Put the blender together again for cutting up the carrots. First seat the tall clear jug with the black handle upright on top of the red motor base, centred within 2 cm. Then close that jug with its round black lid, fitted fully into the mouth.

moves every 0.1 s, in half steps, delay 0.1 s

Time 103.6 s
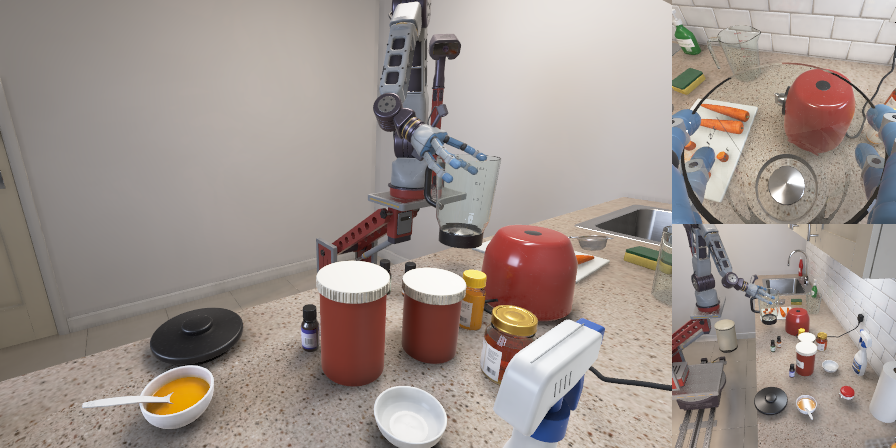C517 R574524449564549441432500427126t518424645i518575645m482571647r482429647e557422540

R478410446
R485418431
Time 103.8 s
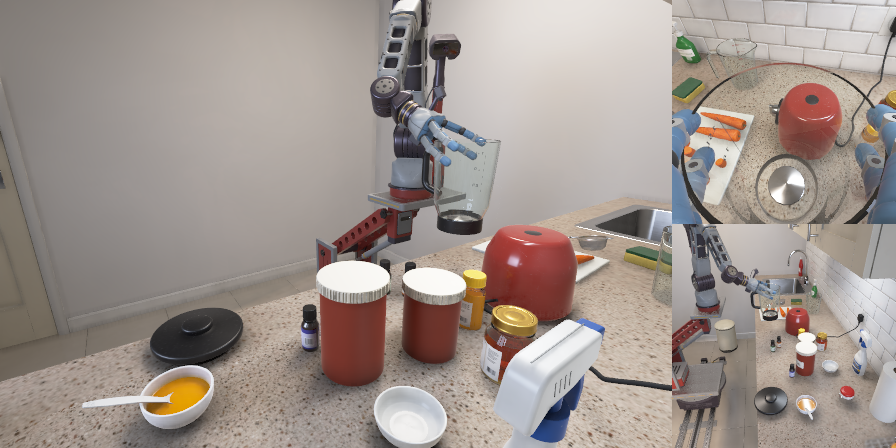C517 R571515445564549441432501426126t518424645i518575645m482571647r482429647e558420545

R489426429
R491442437500500502500
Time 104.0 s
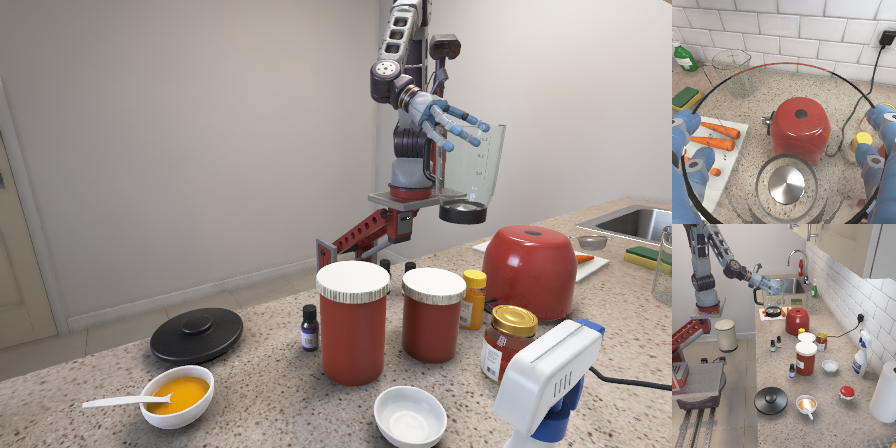C517 R570507438564549441432501426126t518424645i518575645m482571647r482429647e558420545

R495458450
R497476472
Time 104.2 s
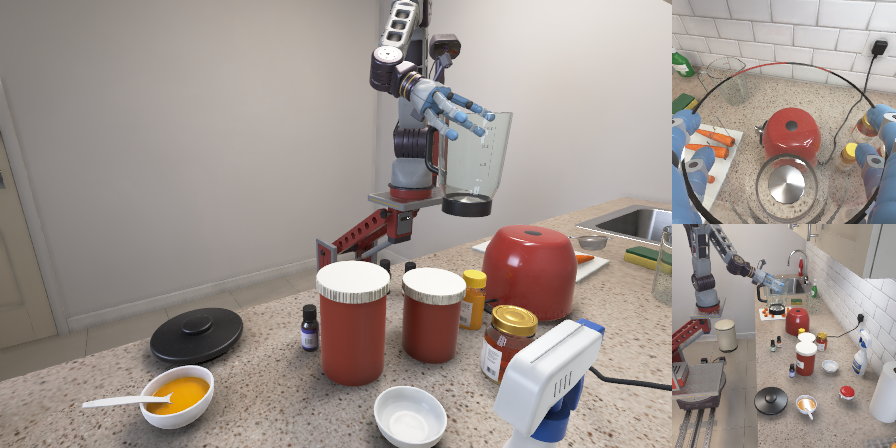C517 R569502431564550442433500426126t518424645i518575645m482571647r482429647e558421543

R499490490t500527506i500461507r500548503
hold
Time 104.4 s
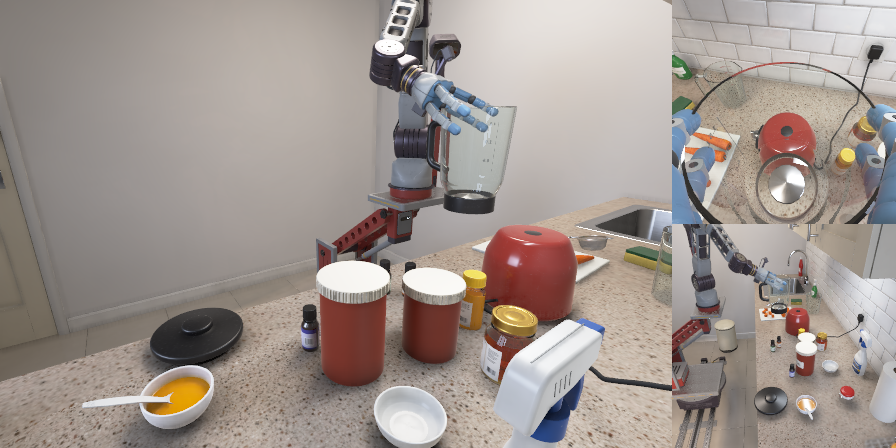C517 R569500429564550442433500426126t518424645i518575645m482571647r482429647e558421541

hold
R516498484
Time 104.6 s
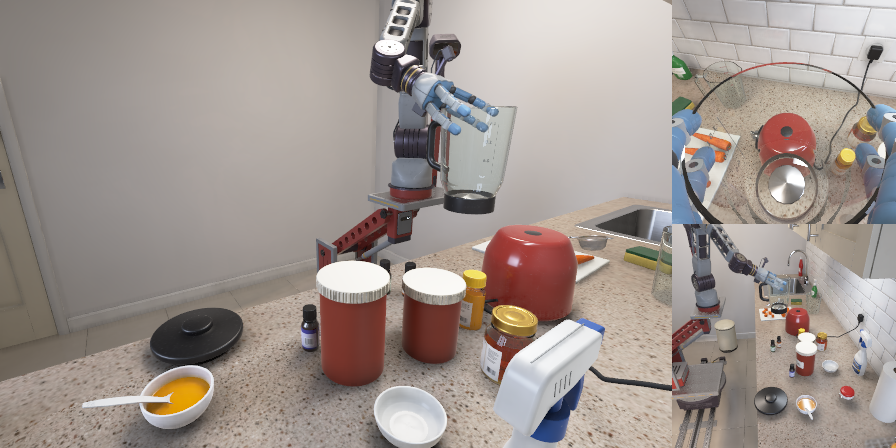C517 R569500429564550442432500426126t518425645i518575645m482571647r482429647e558421541

R533500466
R551502451
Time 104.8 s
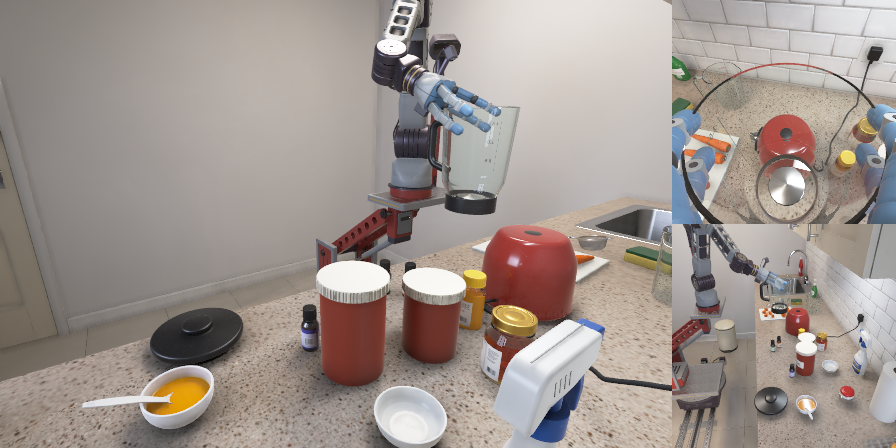C517 R571500427564550441432500426126t518425645i518575645m482571647r482429647e558421541

R559500446
R564500441
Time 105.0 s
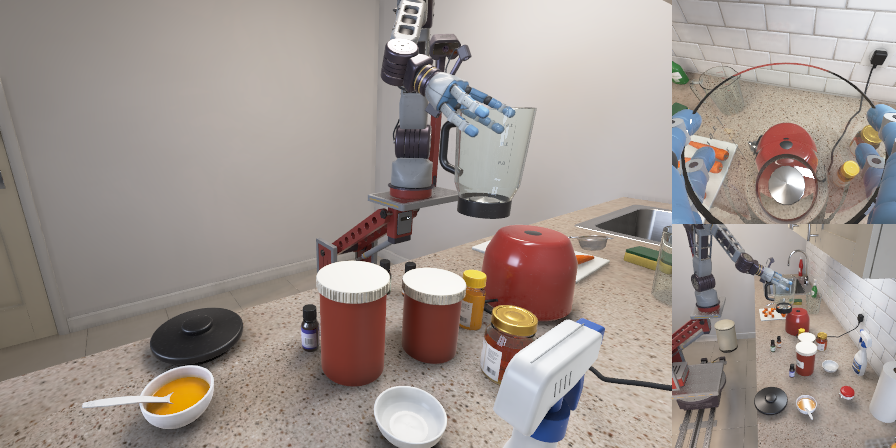C517 R577501421564550442432500426126t518425645i518575645m482571647r482429647e559422537

R562502439
R557502444
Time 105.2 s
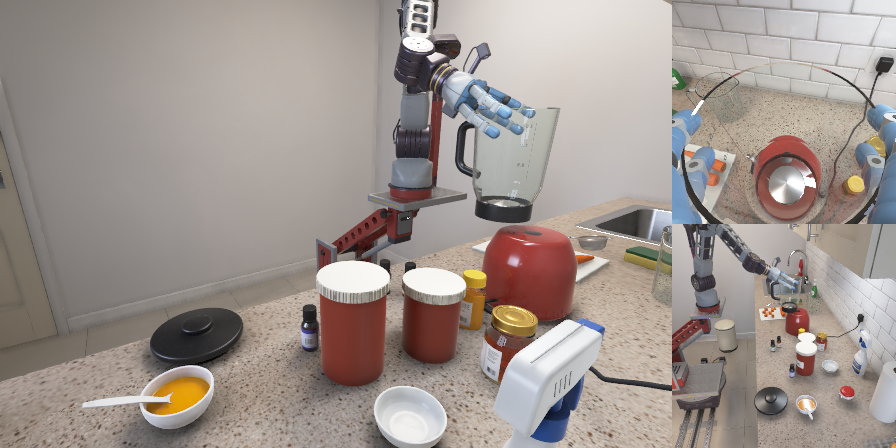C517 R583501415564550442432500426126t518425645i518575645m482571647r482429647e561424533

R551506453
R533514470
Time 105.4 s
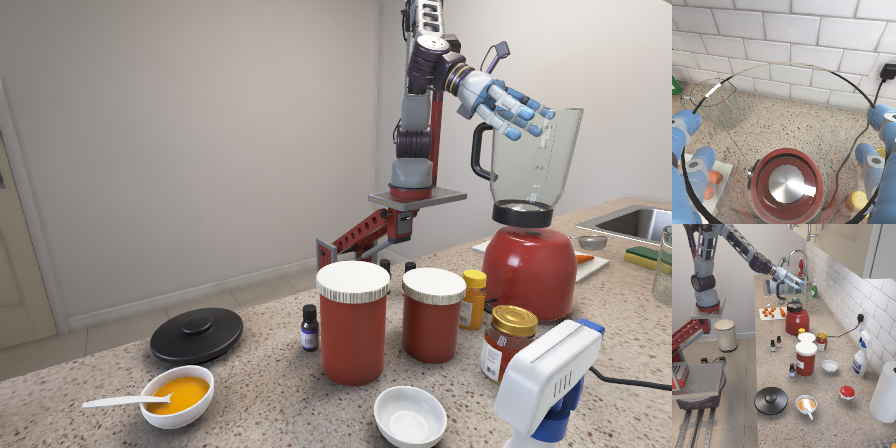C517 R589502409564550442432500426126t518425645i518575645m482571647r482429647e563426529

R514522484
R502522496
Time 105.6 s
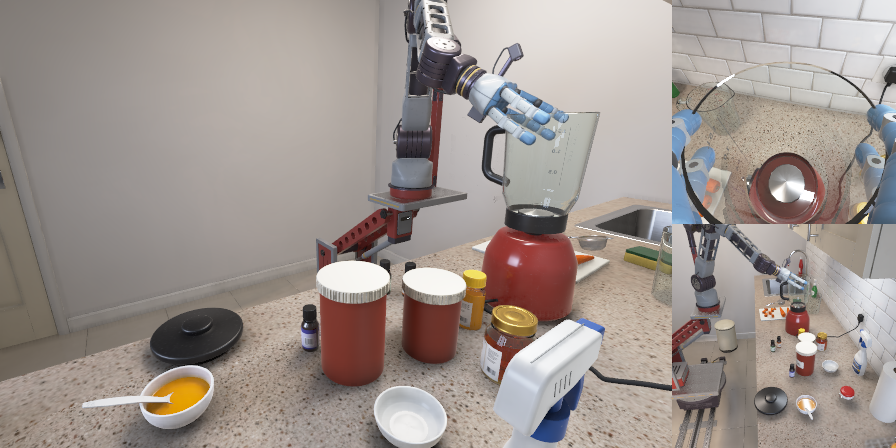C517 R593504406564550442432500426126t518425645i518575645m482571647r482429647e564427526

R500516500
R500508502i500462507r500549503
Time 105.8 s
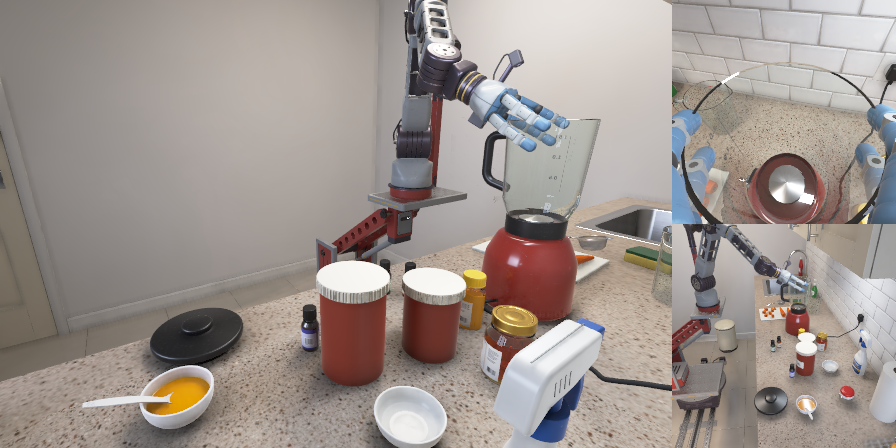C517 R593506406564550441432500426126t518425645i518575645m482571647r482429647e564428524

hold
hold
R500504502t500520506i500472507m500467505r500537505
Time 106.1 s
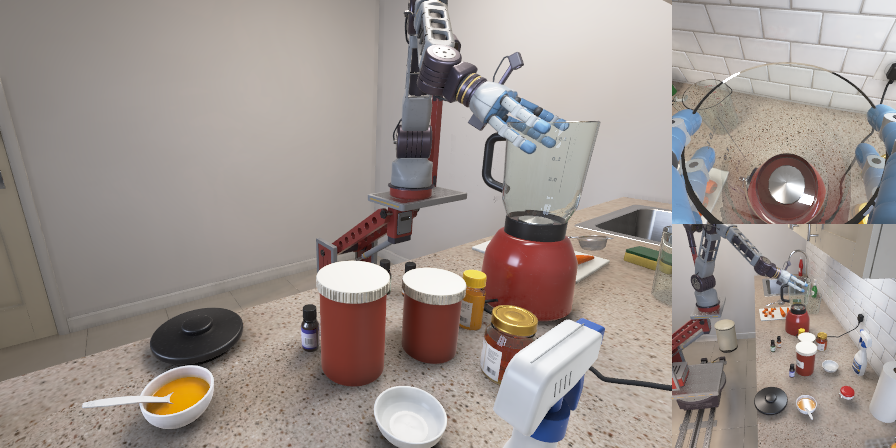C517 R593507406564550441432500426126t518425645i518576645m482571647r482429647e564429523

Rt500507502i500491503m500489503r500512503
Rt500499500i500500501m500500501r500499500
Ri500500501m500500501
Rm500499501r500499500
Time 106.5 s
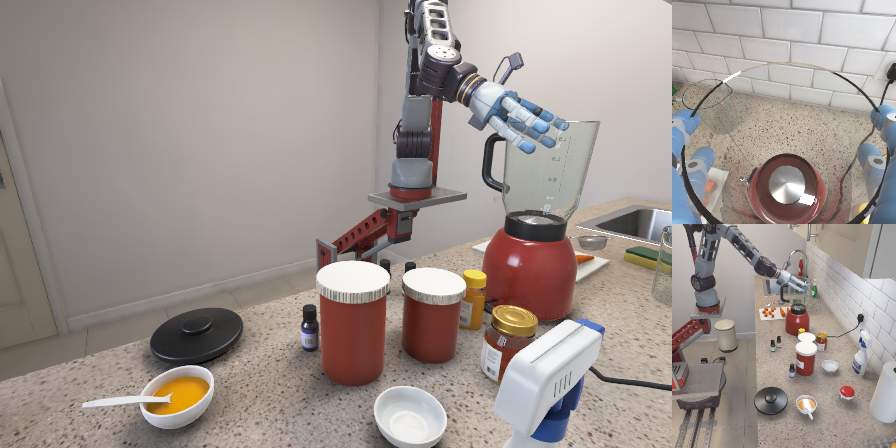C517 R593507406564550441432500426126t518423644i518579644m482574646r482428646e564429524

Rt500500501i500498501m500499501
Rt500498500i500499500m500501500r500498500
Rt500496497i500502498m500505497r500494497
Rt500496497i500504498m500507496r500493497
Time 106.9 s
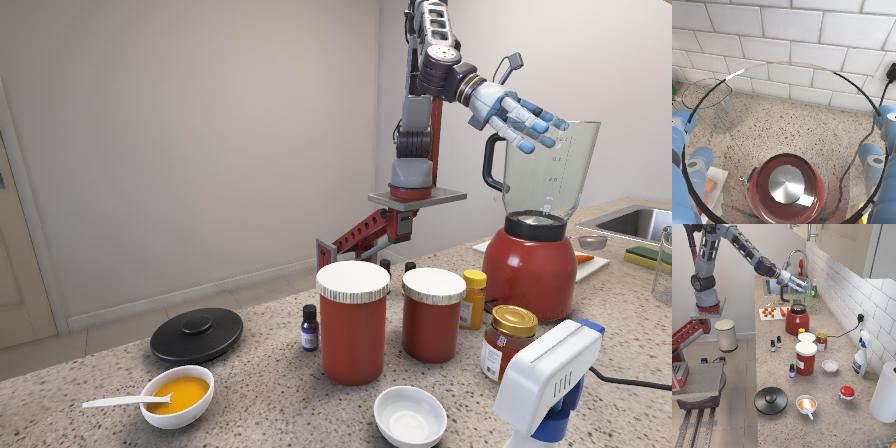C517 R593507406564550441432500426126t518421644i518580644m482575646r482426646e564429523

R500502500t500498498i500503498r500494497
Rt500500501i500501499m500502498
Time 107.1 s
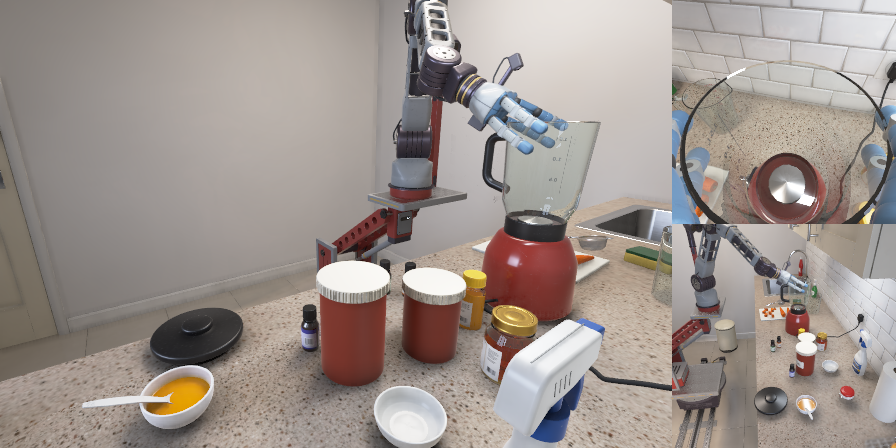C517 R593507406564550441432500426126t518418642i518582642m482579644r482422644e564429523

Rt500501501i500499500
Ri500498501
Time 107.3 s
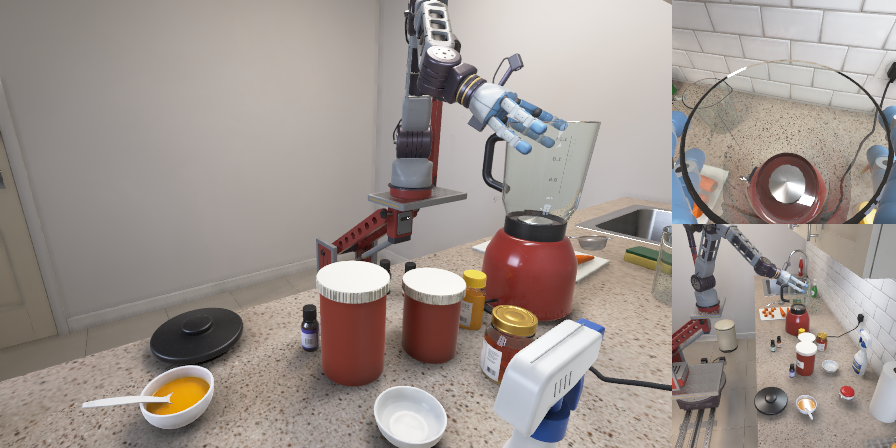C517 R593507406564550441432500426126t518417642i518583641m482581642r482419643e564429523

Rt500501500
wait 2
R484486516t500496498i500504498m500505498r500496497
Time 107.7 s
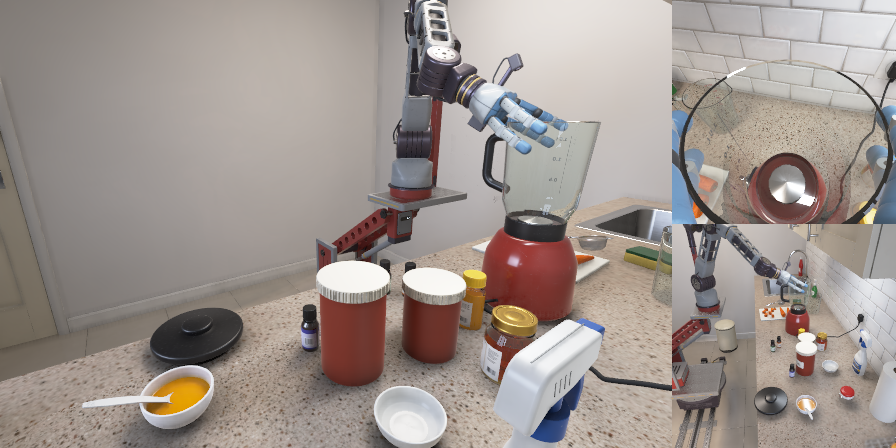C517 R593507406564550441432500426126t518419642i518582642m482581642r482419643e564429523

R465472532t500495497i500504497m500505497r500495496
R447460548r500496497
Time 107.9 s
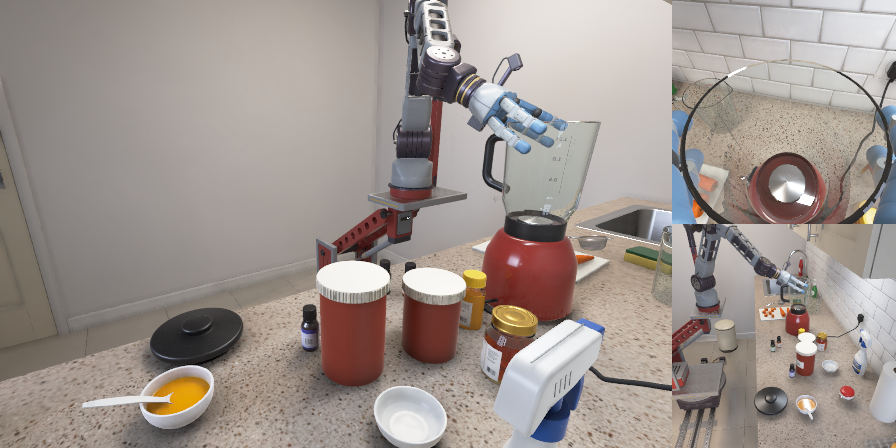C517 R592507407564550442432500426126t518418642i518582642m482582642r482418642e564428524

R437460553500502500500
R416462559500504500500
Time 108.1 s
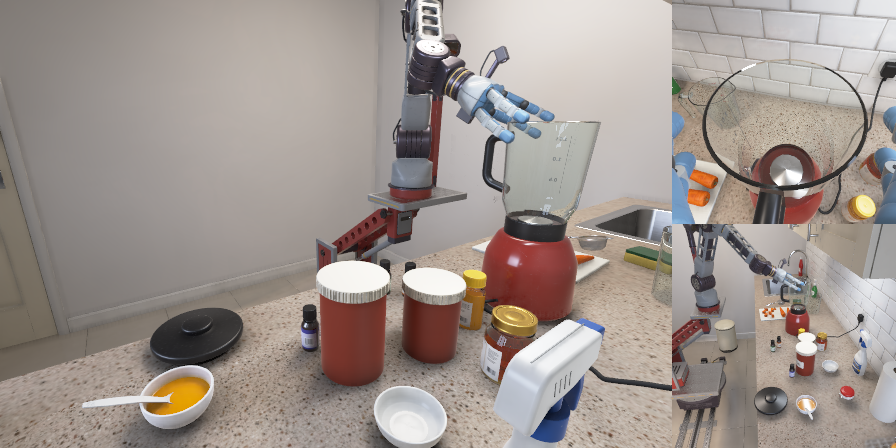C517 R587503412564550441432500426126t518414640i518585640m482585640r482415640e562426529

R397472559500504500500t500504503i500500501m500499501r500501501
R384492546500508500500t500508505i500496503m500496503r500505503
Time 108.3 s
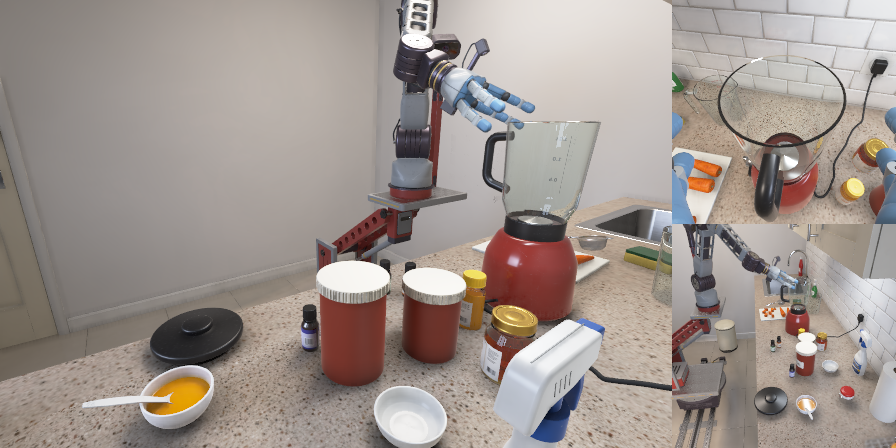C517 R579498418563550440431500427126t518414639i518585639m482585639r482415639e561423535

R379508533500512500500t500511506i500492505m500492505r500508505
R377526515500516500500t500511504i500490506m500490506r500510506
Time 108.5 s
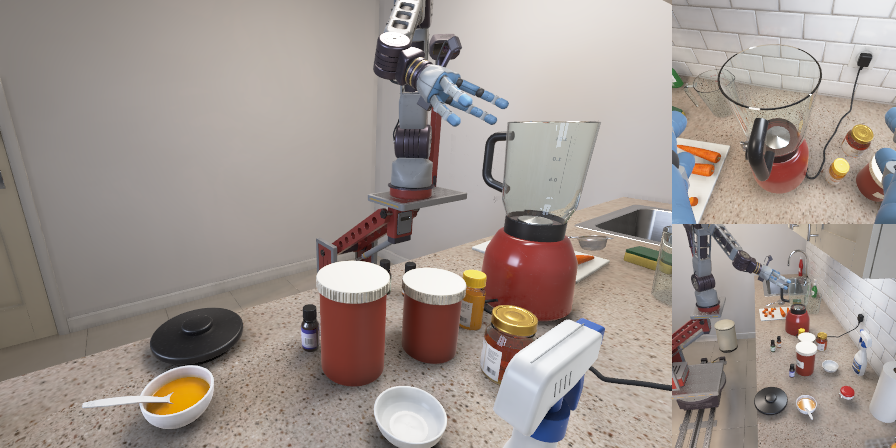C517 R567497423562549438429500429126t518418642i518585640m482584640r482416640e558422539

R376538503500518498500t500509503i500489505m500489505r500511505
R380548488500520498500t500505501i500489503m500489503r500511503
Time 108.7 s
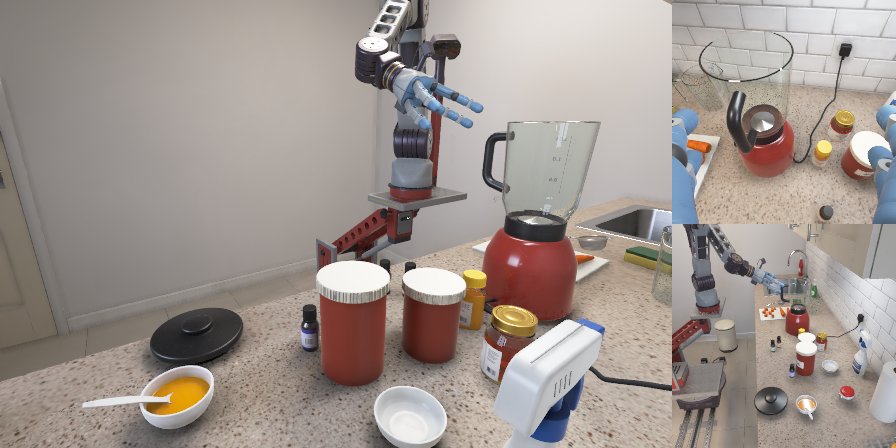C517 R554499425558549435426500433126t518426646i518579644m482579644r482421644e554423539

R383552480498522498500i500489501m500490501r500510501
R389556473498522500500t500502500i500490500m500490500r500510500
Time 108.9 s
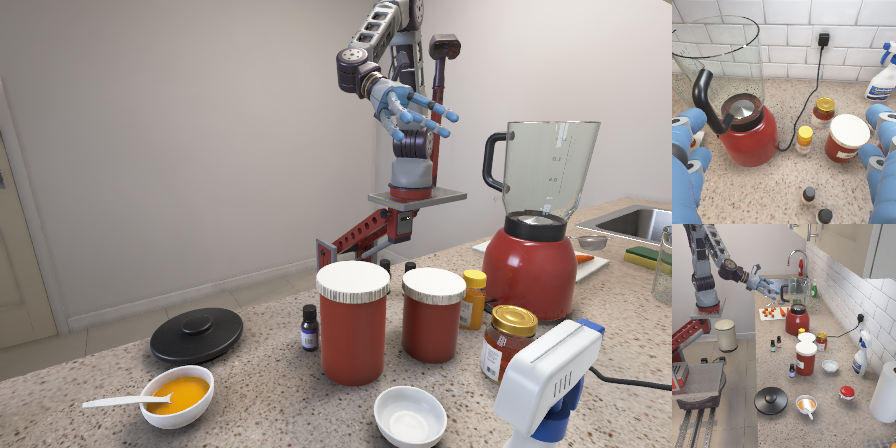C517 R541504424554548431421501438125t518430647i518572646m482571647r482429647e548425536

R388558467498524500500t500504500i500491500m500490500r500510500
R392558463496524498500t500507500i500491500m500490500r500510500
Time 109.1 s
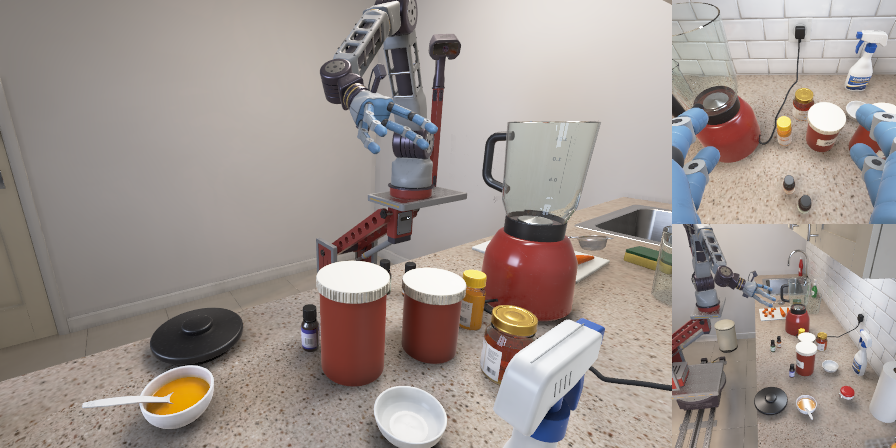C517 R529510421549548427417500445117t518431647i518564647m482565647r482436647e542428532

R393562461496524498500t500509500i500490500m500490500r500510500
R395564460496524498500t500509500i500489500m500489500r500511500
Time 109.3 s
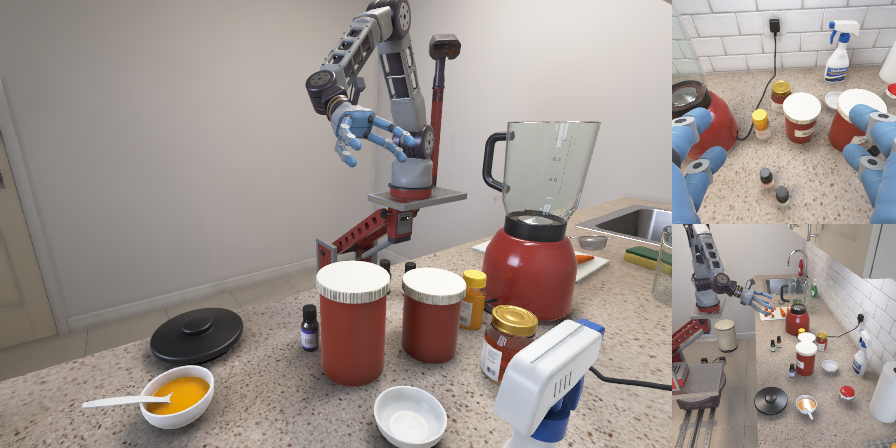C517 R518515417543546423413500452108t518435647i518559647m482558647r482442647e536433528

R397564458496522500500t500509500i500489500m500489500r500511500
R395564456496522500500t500508500i500495500m500495500r500504500
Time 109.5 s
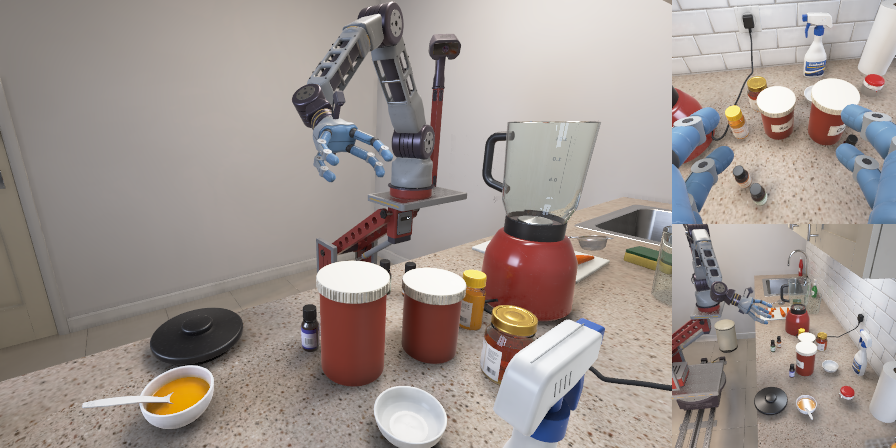C517 R507522413537545419409501459095t518442647i518552647m482552647r482448647e530438523

R397564456496522498500t500508500i500495500m500495500r500504500
R397564458496524498500t500508500i500496500r500503500
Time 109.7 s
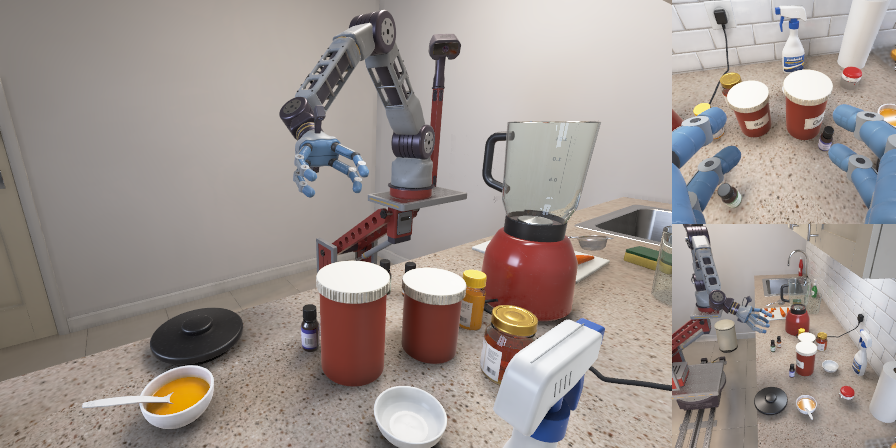C517 R496529408531544416406500465084t518447647i518547647m482546647r482454647e524444519

R397566458496522500500t500499500i500495500m500496500r500504500
R397566458494522501500t500508499i500483498m500482498r500518498
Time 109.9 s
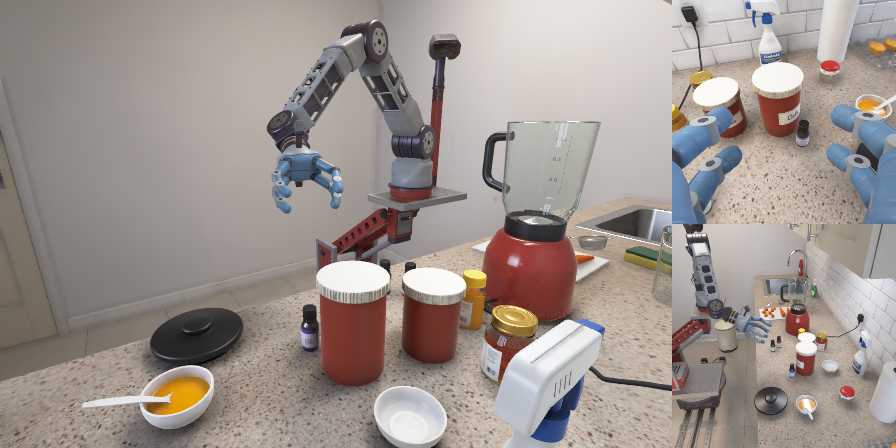C517 R485535404525543413404501473076t518452647i518545647m482544647r482455647e518451515

R395566460494522499500t500501500i500499500m500499500r500501500
R397566460494524499500t500504499i500504500m500504500
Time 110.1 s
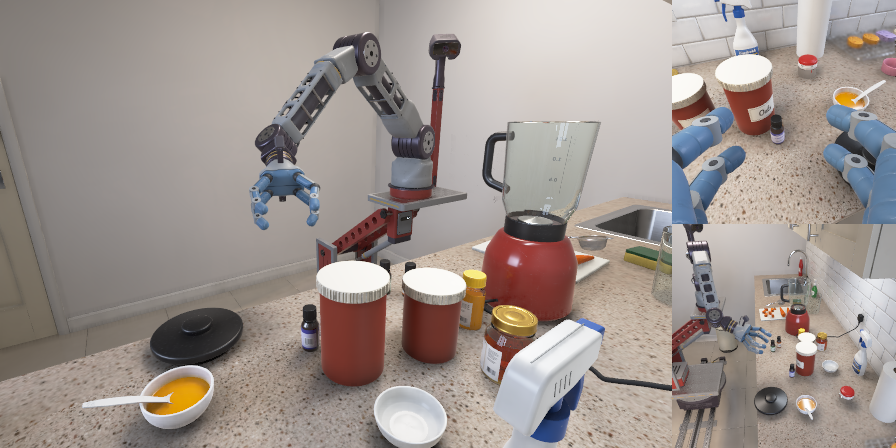C517 R474542400518541411402500480070t518453647i518539646m482539646r482461647e513460511

R397566460492524501500t500502500i500506501m500507501r500494501
R404562462492522501500t500501500i500503500m500504500r500497500
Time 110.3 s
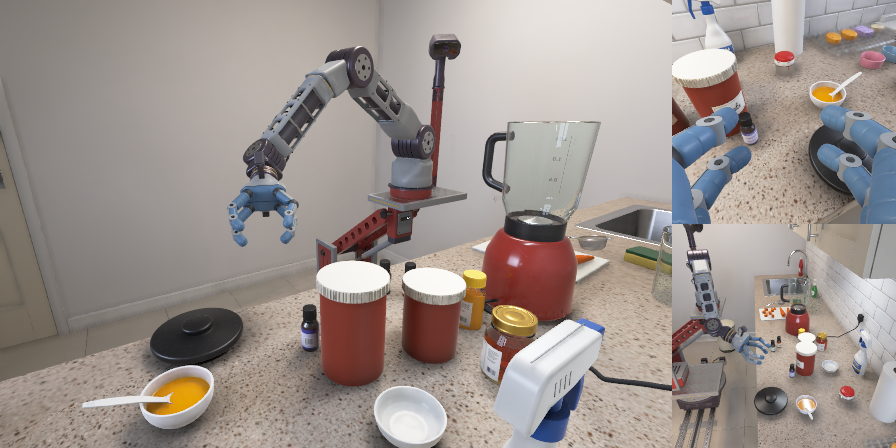C517 R463549396512540409401501487068t518456647i518540646m482539647r482461647e508469508

R412556467492522501500
R433542473494518501500i500501500
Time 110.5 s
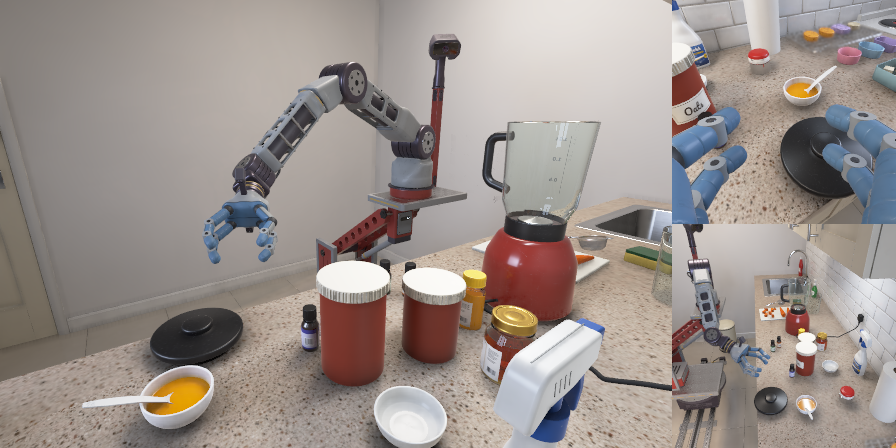C517 R452555392505537407400500495068t518457647i518542647m482542647r482459647e503479506

R454530481496514500500r500499500
R477514488
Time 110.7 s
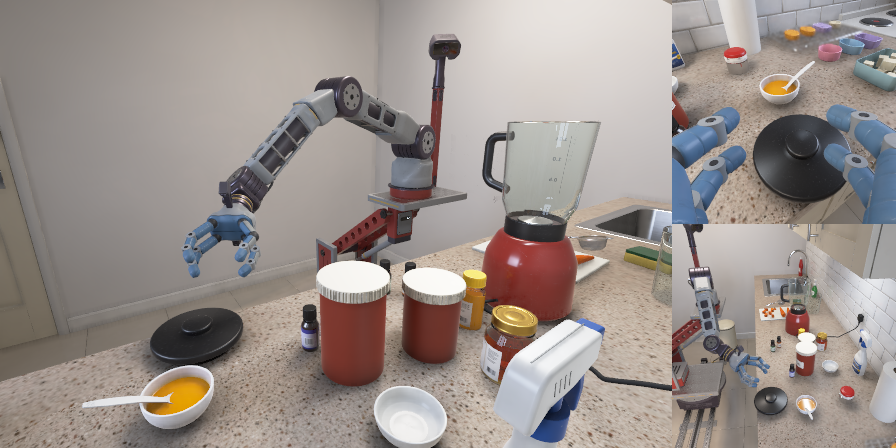C517 R444560389499535406400500501069t518457647i518542647m482543647r482458647e501487504

hold
hold
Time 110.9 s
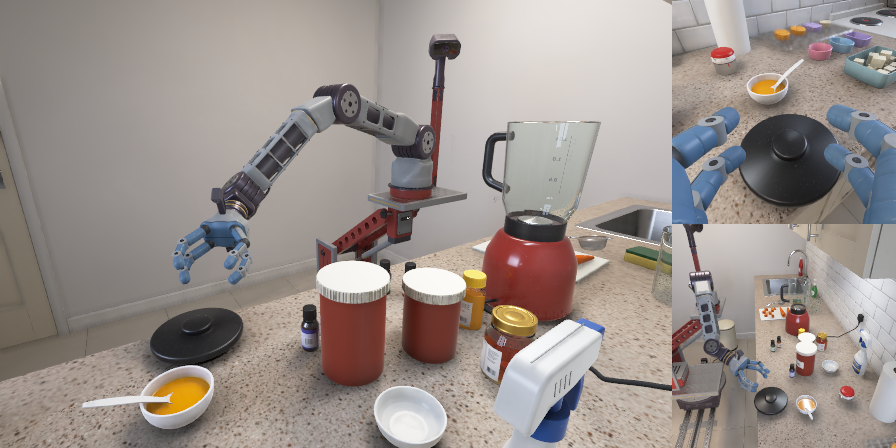C517 R441562388496535406400501504070t518457647i518542647m482543647r482458647e500490503

hold
hold
hold
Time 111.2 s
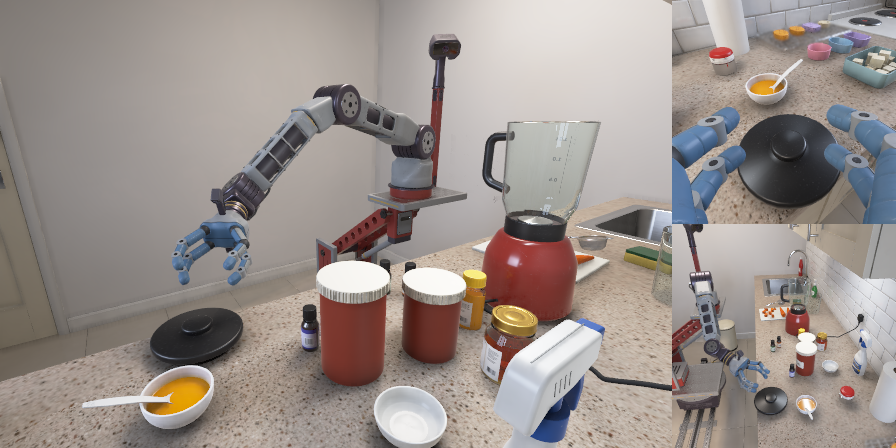C517 R441562387496534406400500505070t518457647i518542647m482543647r482457647e500490503

R500498500
hold
hold
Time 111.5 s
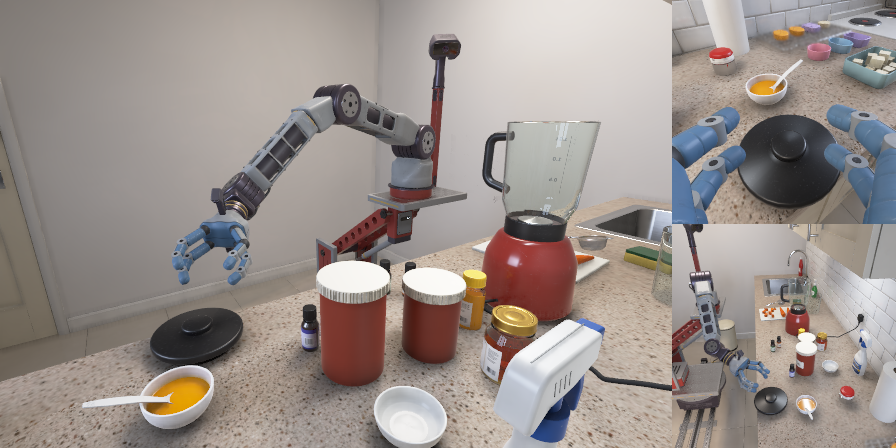C517 R441562387496534406400500505070t518457647i518542647m482543647r482457647e500490503

R498500498
hold
hold
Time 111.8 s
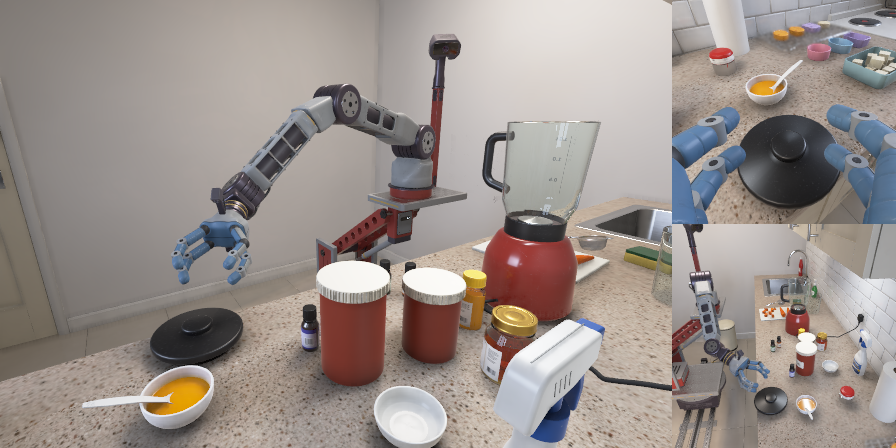C517 R441562387496534406400500505070t518457647i518542647m482543647r482457647e500490503

R498510478t500503500i500496500m500497500r500503500
R495520454t500505500i500495500m500495500r500505500
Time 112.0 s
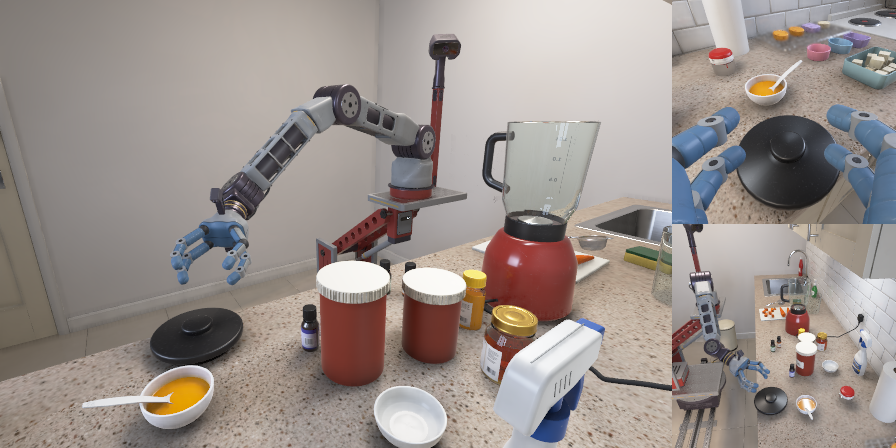C517 R441562387496534406400500505070t518457647i518542647m482543647r482457647e500491503

R496536442t500505500m500495500
R495542450t500506499i500492499m500492499r500508499
